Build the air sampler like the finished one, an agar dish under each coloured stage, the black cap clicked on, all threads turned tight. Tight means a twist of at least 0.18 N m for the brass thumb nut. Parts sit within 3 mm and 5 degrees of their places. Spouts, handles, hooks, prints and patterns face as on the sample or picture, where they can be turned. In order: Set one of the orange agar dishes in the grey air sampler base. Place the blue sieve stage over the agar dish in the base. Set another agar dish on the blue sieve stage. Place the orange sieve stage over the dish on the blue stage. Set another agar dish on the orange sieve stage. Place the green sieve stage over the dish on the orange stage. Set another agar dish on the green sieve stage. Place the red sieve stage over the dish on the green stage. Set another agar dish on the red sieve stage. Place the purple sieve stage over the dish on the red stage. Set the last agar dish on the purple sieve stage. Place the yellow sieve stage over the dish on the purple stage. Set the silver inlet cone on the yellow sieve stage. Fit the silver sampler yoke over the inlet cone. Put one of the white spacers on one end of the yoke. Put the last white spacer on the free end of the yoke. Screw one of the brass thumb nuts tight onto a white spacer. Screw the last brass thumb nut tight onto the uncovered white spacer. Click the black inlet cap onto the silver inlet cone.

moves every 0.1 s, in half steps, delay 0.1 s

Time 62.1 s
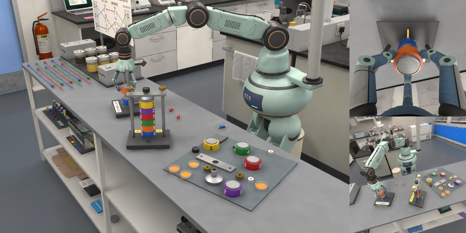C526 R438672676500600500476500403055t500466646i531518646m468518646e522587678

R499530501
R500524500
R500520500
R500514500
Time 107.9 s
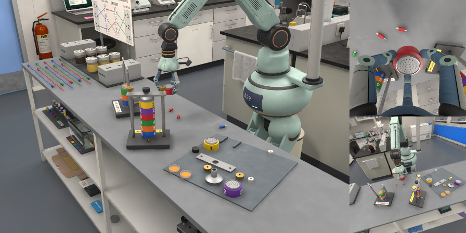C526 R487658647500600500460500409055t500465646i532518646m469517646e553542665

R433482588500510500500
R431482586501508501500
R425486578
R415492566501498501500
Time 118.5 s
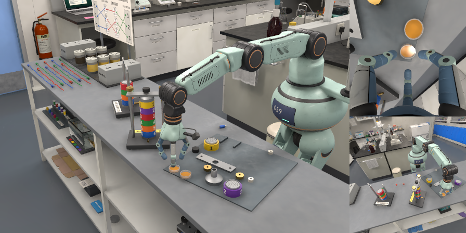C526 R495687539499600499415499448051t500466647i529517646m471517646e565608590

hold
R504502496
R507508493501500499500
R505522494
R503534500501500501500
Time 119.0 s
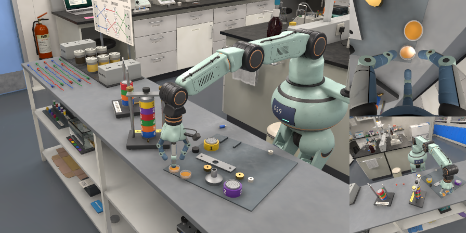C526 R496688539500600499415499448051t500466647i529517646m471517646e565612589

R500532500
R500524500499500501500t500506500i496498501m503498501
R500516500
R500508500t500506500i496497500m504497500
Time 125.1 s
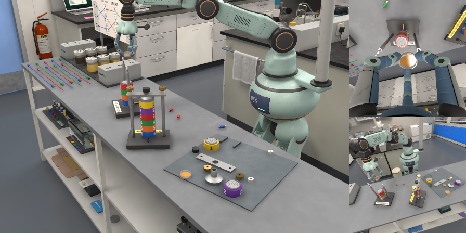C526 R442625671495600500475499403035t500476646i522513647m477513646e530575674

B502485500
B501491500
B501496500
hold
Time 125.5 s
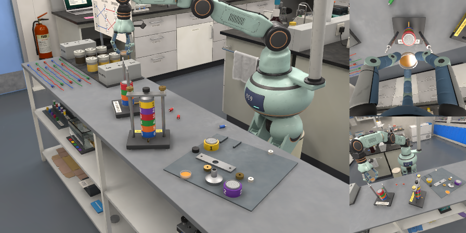C526 R439625676495600500475499403035t500476646i522513647m477513646e528576678

hold
hold
hold
hold
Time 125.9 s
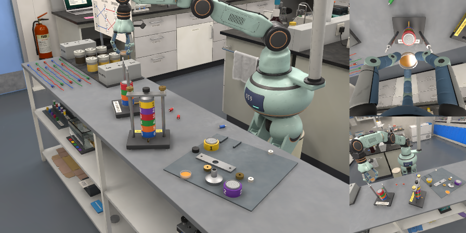C526 R439625676495600500475499403035t500476646i522513647m477513646e528576678

hold
hold
R500518500500500497500
R500538500500500494500
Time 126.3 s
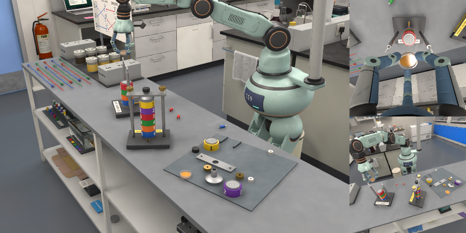C526 R439625676495600500475499403035t500476646i522513647m477513646e528575678

R499564499500500494500
R500582497500500494500
R500590497500500494500
R501590499
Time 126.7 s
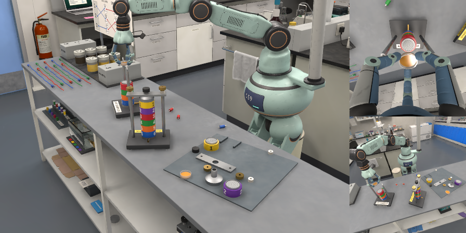C526 R439643676500600500475500403035t500476646i522513647m477513646e525582678

R500570500500498500500
R500546500
R500524500
hold
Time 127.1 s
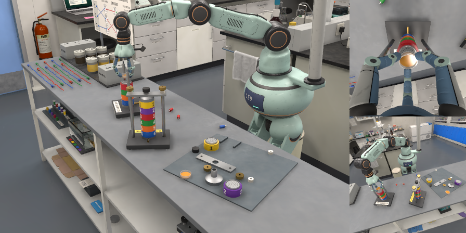C526 R439654676500600500476500403035t500476646i522513647m477513646e525583678

hold
hold
R500512500
R499524501
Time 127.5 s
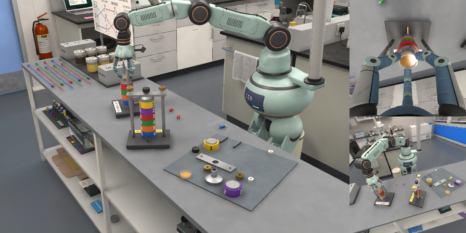C526 R439654676500600500476500403035t500476646i522513647m477513646e525583678

R499526501
R499518501
R500510500
R500508500
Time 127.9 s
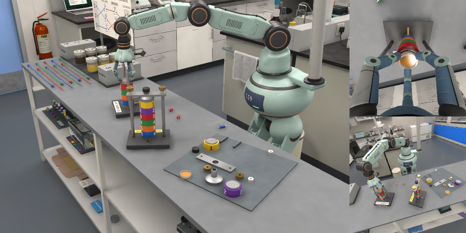C526 R439659676500600500476500403035t500476646i522513647m477513646e524584678

hold
R500502500
hold
R500502500
Rt500507497i491495496m508495497
Rt500502499i497498499m503498499
Rt500499500i501501500m499501500
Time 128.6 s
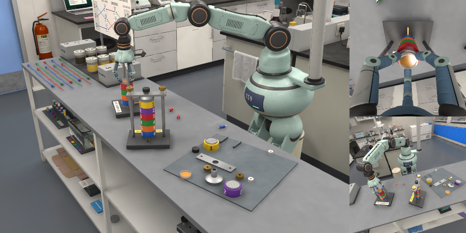C526 R439660676500600500476500403035t500476646i523513646m477513646e524585678

Rt500497500i503502500m497502500
Rt500495500i504503500m496503500
Rt500493500i505503500m495503500
Rt500495500i503501500m498501500
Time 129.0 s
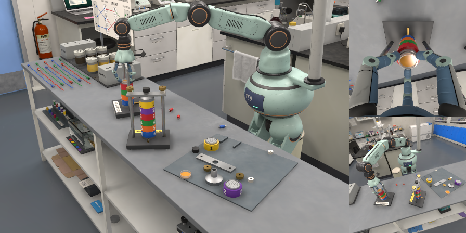C526 R439660676500600500476500403044t500471647i526515647m474515646e524585678

Rt500498500
Rt500498500i502501500m499501500
R500496500
R500492500
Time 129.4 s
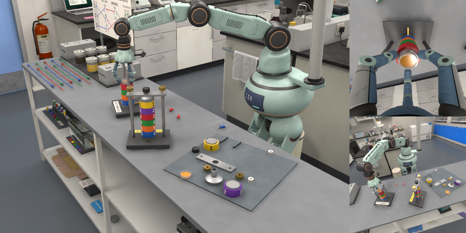C526 R439660676500600500476500403051t500467647i529517647m471517647e524585678

R503484500500502500500m499500500
R506478500
R520478499500506500500
R538478497500510500500
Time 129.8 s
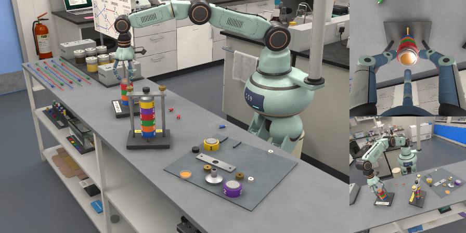C526 R440656676500600500475500403052t500466647i530517647m471517647e525582678

R562472492500516500500
R583470487500520500500
R595474477500520500500
R601480465500518500500
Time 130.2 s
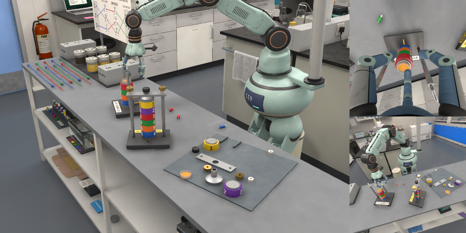C526 R457650673499600500461500408052t500466647i530517647m471517647e539557676

R599490450500512497500
R590500436500504497500t500494500i505503500m495503500
R576512423500496497500t500490500i508505500m491505500
R569520414500492497500
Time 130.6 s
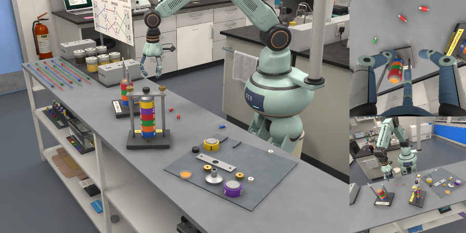C526 R475649661499600500456500410058t500463647i532518647m468518647e549545671

R564522410499488499500i505503500
R562522410499486499500
R562522410500488500500
R563520408500490500500
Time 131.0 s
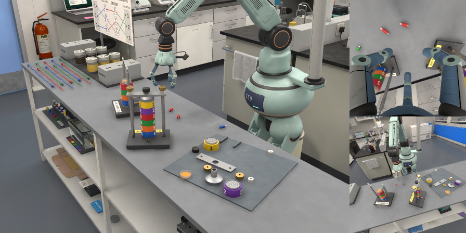C526 R491655639499600501465500406072t500456647i538522647m462522647e557541661

R566518408499490499500
R566518408499490499500
R562518410499492499500
R559520407499492499500
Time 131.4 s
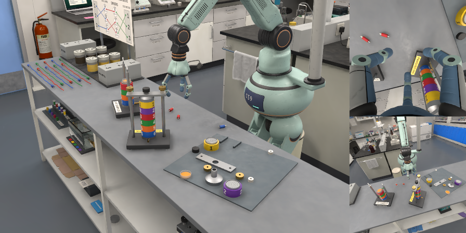C526 R505658619499600500472500404072t500456647i538522647m462522647e562540652

R554522403499490499500
R549520400499490499500
R540520398499490499500
R531520395499490499500
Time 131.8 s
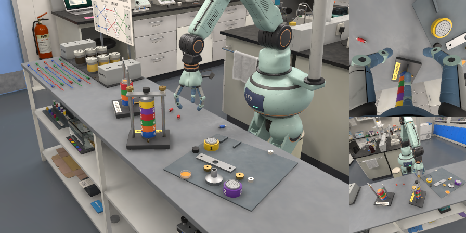C526 R515663598500600500479500402072t500456647i538522647m462522647e565544641

R527520391500492500500
R523520390499492501500
R520520393497492500500
R518520392499492499500
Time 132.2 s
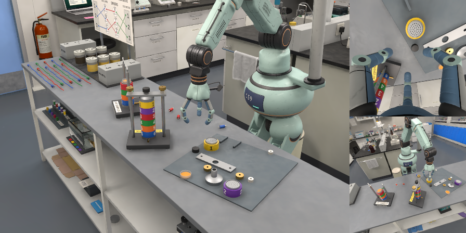C526 R520667574500600501485501401072t500456647i538522647m462522647e565554628

R518520392499492499500
R518522392497492500500
R518520392499494501500
R517520393499494501500
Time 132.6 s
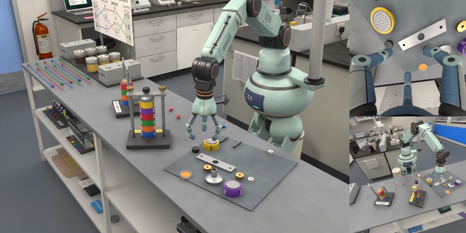C526 R524672550500600501491501400072t500456647i538522647m462522647e566569614

R516520397497494500500
R513516409497496500500
R510512430
R505508453499498501500
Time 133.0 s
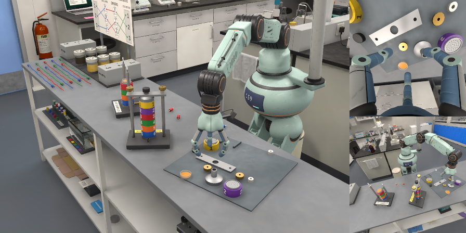C526 R527675531500600501494501400072t500456647i538522647m462522647e568590604

R503502476
hold
hold
hold
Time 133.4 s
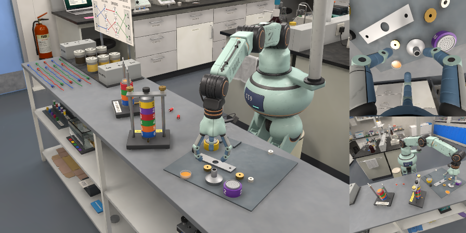C526 R528676528500600500495500400072t500456647i538522647m462522647e569595602

R499500499 B500502500
B499507500
B497515500
B496522500
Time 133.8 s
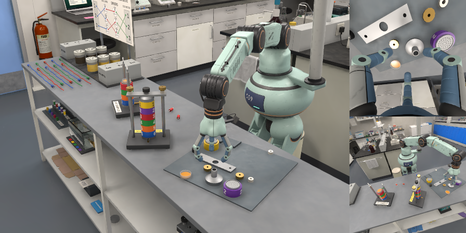C526 R529676526500600500494500400072t500456647i538522647m462522647e570595601

B496527500
B495531500
B495532501
B495531501
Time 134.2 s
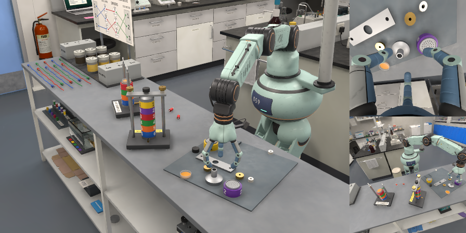C526 R538676514500600500495500400072t500456647i538522647m462522647e579595589

B496528500
B496524500
B497517500
B498509500
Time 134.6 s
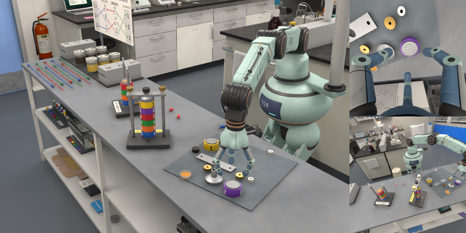C526 R544676505499600500495500400072t500456647i538522647m462522647e585595580

hold
hold
hold
hold
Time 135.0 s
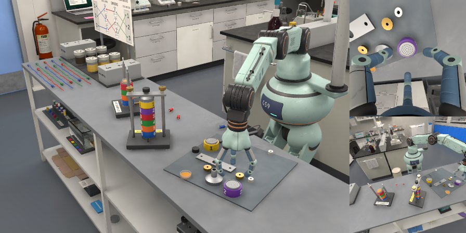C526 R544676505500600500495500400072t500456647i538522647m462522647e585595580

hold
R500520500
R500542503500498500500
R500552503
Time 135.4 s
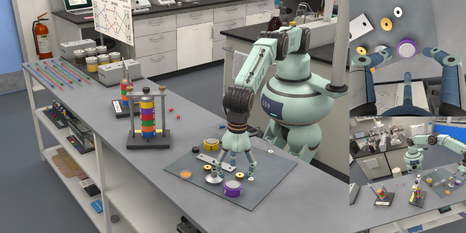C526 R544680505500600500495500400072t500456647i538522647m462522647e585597579

R501548501500498500500
R500544500
R500540500
R500534500
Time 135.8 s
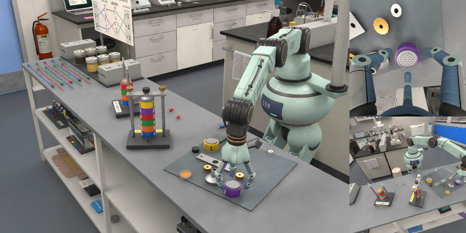C526 R545690506500600500496500400072t500456647i538522647m462522647e585603579

R500526500t500505500i496497500m504498500
R500516500
R500508500t500505500i496497500m504498500
Rt500505500i495498500m504498500
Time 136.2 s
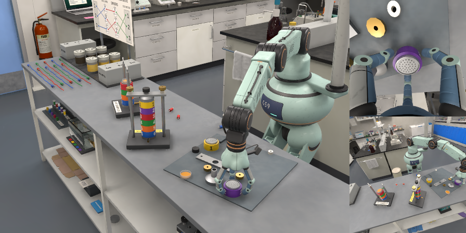C526 R545694506500600500496500400064t500461647i535520647m465520647e585606578

Rt500505500i495498500m504497500
R500500500t500505500i495498500m504497500
Rt500499500i499499500m500499500
Rt500504499i495497499m505497499
Rt500509498i489494497m511494497
Rt500513496i485491495m515492495
Ri486492495
R500498500
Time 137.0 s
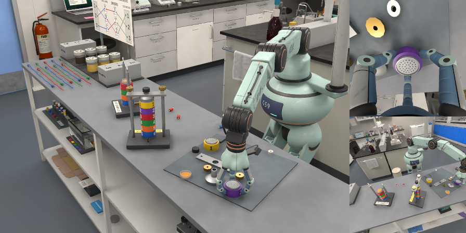C526 R544694506500600500496500400055t500465646i530518647m468518646e585606578

R500484503m514492496
R497464509
R491442522
R484428537499502499500
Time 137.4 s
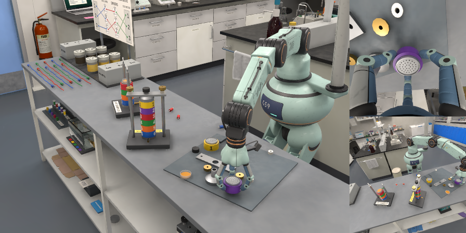C526 R544687508500600500496500400055t500465646i530518647m468518646e584597580

R479420555
R474422569501502499500
R470428576503504500500
R466434581
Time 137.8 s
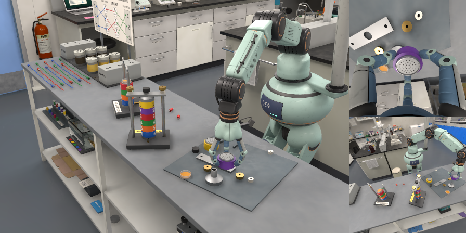C526 R538671522500600500494500400055t500465646i530518647m468518646e582575589

R462438585500504500500
R459444585
R458448587501502499500
R457450588503504500500
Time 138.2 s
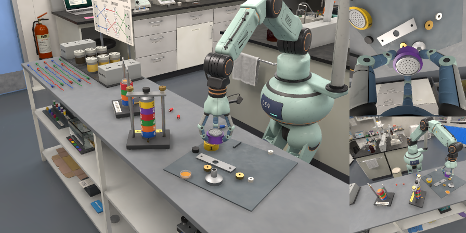C526 R530658541500600499492499400055t500465646i530518647m468518646e580559602

R455450589503504500500
R457450588501504499500
R457450588500504500500
R458450587501504501500
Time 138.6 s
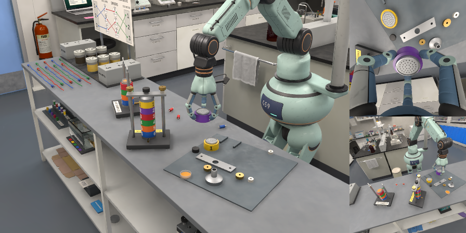C526 R521648560500600499489499401055t500466646i530518647m468518646e578549614

R457448588
R457450588503504500500
R455452587
R455454589501504499500
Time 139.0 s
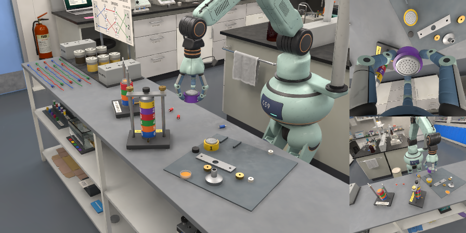C526 R511637580500600500486500401055t500465646i530518647m468518646e578543625

R454460588500504500500
R448462588501504501500
R443468589501504501500
R438476587500504500500
